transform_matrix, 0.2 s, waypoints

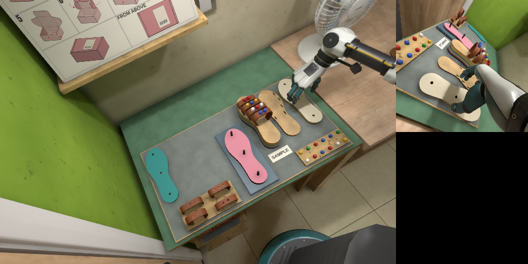R 375 -560 82, 0 0 -100, 57 82 1, 72, tips 15 3 124, 23 90 126, 6 90 125, -9 41 66, -21 39 59. Base. Camera 332 61 896, 36 -34 -87, -86 -48 -17
matrix: -0.822 0.570 0.003 0.375 0.570 0.822 0.005 -0.560 0.000 0.006 -1.000 0.082; gripper: 0.072; thumb: 0.015 0.003 0.124; index: 0.023 0.090 0.126; middle: 0.006 0.090 0.125; ring: -0.009 0.041 0.066; little: -0.021 0.039 0.059
base: 0.000 0.000 0.000

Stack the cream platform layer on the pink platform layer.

matrix: -0.822 0.570 0.004 0.372 0.570 0.822 0.015 -0.561 0.005 0.014 -1.000 0.059; thumb: 0.015 0.004 0.124; middle: 0.006 0.091 0.125
